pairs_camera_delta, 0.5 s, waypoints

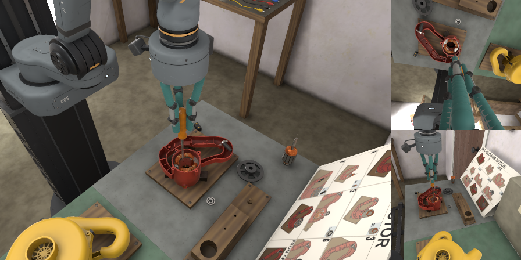R -29 -15 621, -1 68 74, 27 71 -65, 18. Camera 670, 2 -68 -73

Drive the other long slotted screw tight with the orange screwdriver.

position x=-13 y=+7 z=+1 rotation rx=+0.7 ry=-39.0 rz=-43.2 grip=-8
